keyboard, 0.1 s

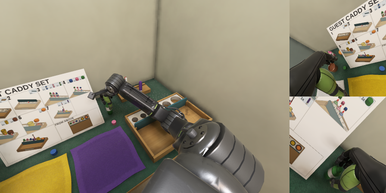R -205 499 518, -2 100 1, -65 -2 76, 41, tips 15 20 124, 21 75 126, 4 76 125, -12 76 122, -28 78 109. L -477 334 171, 0 100 0, 79 0 -61, 96, tips 15 12 123, 21 -106 124, 4 -106 125, -13 -107 122, -28 -104 102. Base. Head -52 40. Camera 572, 0 65 76, 100 0 0

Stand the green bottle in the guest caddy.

R> f2
